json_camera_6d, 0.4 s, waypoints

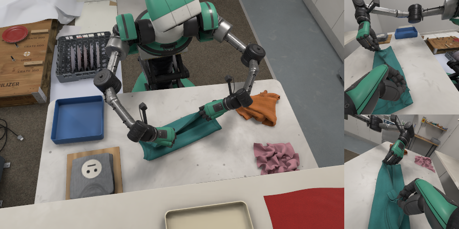R -27 94 1138, -3 26 96, 100 -2 4, 0, tips 15 45 122, 21 57 126, 5 55 125, -13 50 122, -28 52 109. L 157 -27 1251, -22 10 97, 90 -36 24, 0, tips 17 -46 121, 22 -59 125, 4 -55 124, -13 -53 122, -28 -55 109. Base. Camera 1093, 2 -53 -85
{"right": {"position": [-0.027, 0.094, 1.138], "rotation": [-0.033, -0.965, 0.260, 0.999, -0.024, 0.038], "gripper": 0.000, "thumb": [0.015, 0.045, 0.122], "index": [0.021, 0.057, 0.126], "middle": [0.005, 0.055, 0.125], "ring": [-0.013, 0.050, 0.122], "little": [-0.028, 0.052, 0.109]}, "left": {"position": [0.157, -0.027, 1.251], "rotation": [-0.376, -0.927, 0.008, 0.900, -0.363, 0.242], "gripper": 0.000, "thumb": [0.017, -0.046, 0.121], "index": [0.022, -0.059, 0.125], "middle": [0.004, -0.055, 0.124], "ring": [-0.013, -0.053, 0.122], "little": [-0.028, -0.055, 0.109]}, "base": [0.000, 0.000, 0.000]}

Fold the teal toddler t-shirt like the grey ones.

{"right": {"position": [-0.023, 0.115, 1.152], "rotation": [-0.036, -0.968, 0.248, 0.999, -0.028, 0.035], "gripper": 0.000, "thumb": [0.019, 0.070, 0.109], "index": [0.020, 0.039, 0.118], "middle": [0.005, 0.047, 0.121], "ring": [-0.013, 0.051, 0.122], "little": [-0.027, 0.053, 0.109]}, "left": {"position": [0.160, -0.019, 1.257], "rotation": [-0.374, -0.927, -0.013, 0.899, -0.366, 0.240], "gripper": 0.000, "thumb": [0.019, -0.068, 0.110], "index": [0.020, -0.042, 0.118], "middle": [0.005, -0.049, 0.121], "ring": [-0.013, -0.053, 0.122], "little": [-0.028, -0.055, 0.109]}, "base": [0.000, 0.000, 0.000]}
